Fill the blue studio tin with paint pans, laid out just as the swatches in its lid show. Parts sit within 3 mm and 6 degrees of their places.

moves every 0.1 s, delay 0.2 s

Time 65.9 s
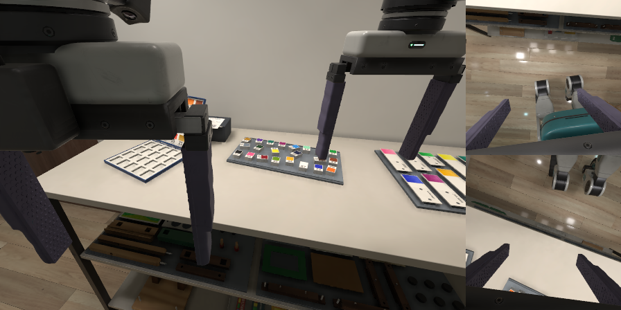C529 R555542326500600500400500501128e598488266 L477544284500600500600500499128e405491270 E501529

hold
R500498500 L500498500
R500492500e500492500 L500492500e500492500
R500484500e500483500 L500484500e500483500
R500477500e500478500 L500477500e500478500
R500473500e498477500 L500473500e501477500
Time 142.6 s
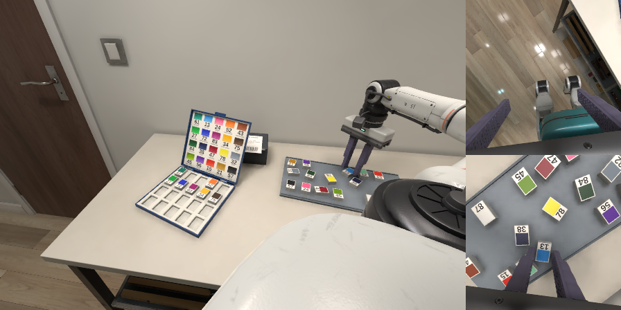C535 R601613390500600500451500587033e607540316 L442542240500600500557500582128e412489173 E445535

hold
R500500500500500500489
hold
hold
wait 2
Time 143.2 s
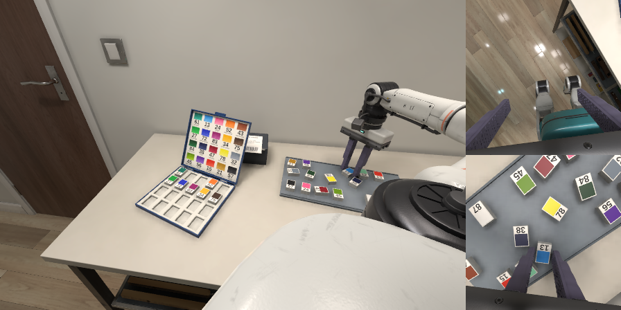C535 R601614390500600500452500587033e607540316 L442542240500600500557500582128e412489173 E445535

R500500500500500500495
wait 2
R500494500
R499487499
R495483495500499500500
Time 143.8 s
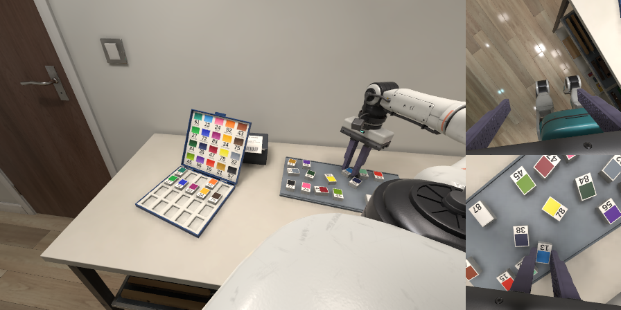C535 R601613390500600500452500587025e607540316 L442542240500600500557500582128e412489173 E445535

R488482490e505499491
R475484480500498500500e508501485
R464488472500496500500e509500482
R455493467499494500500e508499483
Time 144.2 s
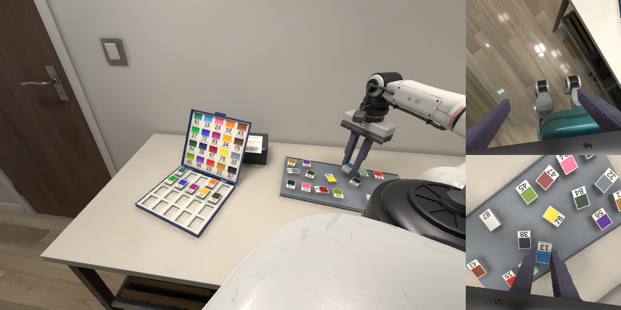C535 R595605386501600501450500587025e609539311 L442542240500600500557500582128e412489173 E445535

R450498467499493501500e504500491
R446501469499493501500e501501498
R445501471499493501500e498501504
R443500475499493501500e494500513
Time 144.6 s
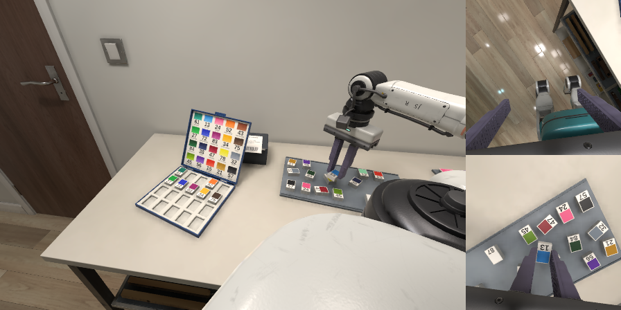C535 R575604372501600501442500581025e612539306 L442542240500600500557500582128e412489173 E445535

R441500479499493501500e489500522
R440501484499493501500e484500530
R440501488499493501500e479501535
R439500493499493501500e472501540
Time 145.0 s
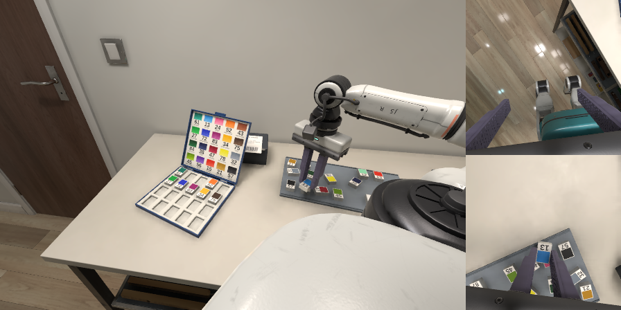C535 R550604363501600501434500575025e607539315 L442542240500600500557500582128e412489173 E445535

R438500498500493501500
R439500503500493501500
R440500508500493501500
R441500513500493501500
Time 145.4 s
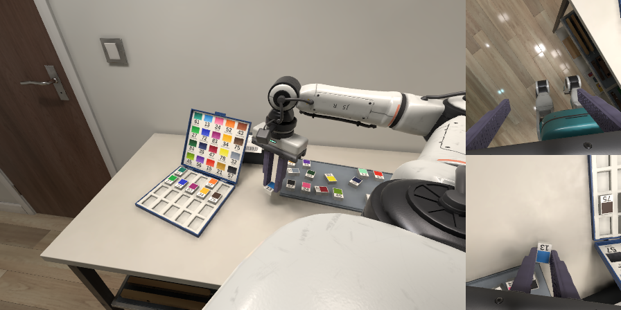C535 R523604362501600500426501567025e592539334 L442542240500600500557500582128e412489173 E445535

R442500517500493500500
R443500522501493500500
R444500525501493501500e446500522
R446501528501493501500e446499516
